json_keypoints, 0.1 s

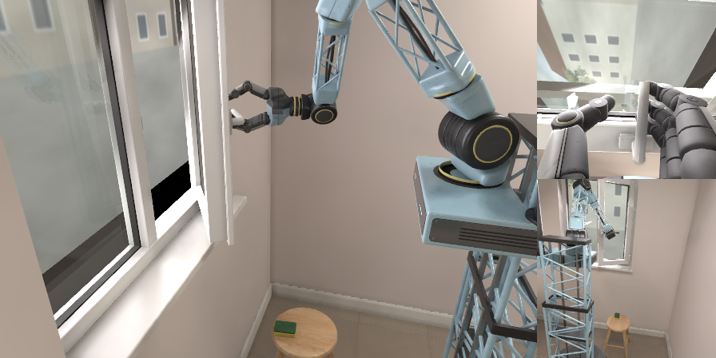R 725 -86 1492, 96 28 0, 0 0 -100, 36, tips 0 -31 176, 30 34 179, 0 29 178, -30 28 178. Camera 305 1012 1773, 24 -88 -41, -96 -27 0
{"arm": {"points": [609.3, -119.3, 1492.3, 724.6, -85.8, 1520.4, 724.5, -85.9, 1463.9], "thumb": [0.0, -31.2, 176.2], "index": [30.3, 33.7, 178.6], "middle": [0.0, 28.5, 178.1], "ring": [-30.3, 28.4, 178.2]}}

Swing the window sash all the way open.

{"arm": {"points": [576.8, -177.0, 1493.2, 684.1, -123.0, 1521.2, 684.0, -123.1, 1464.8], "thumb": [0.0, -31.0, 176.2], "index": [30.3, 21.7, 175.6], "middle": [0.0, 28.1, 178.0], "ring": [-30.3, 28.1, 178.3]}}
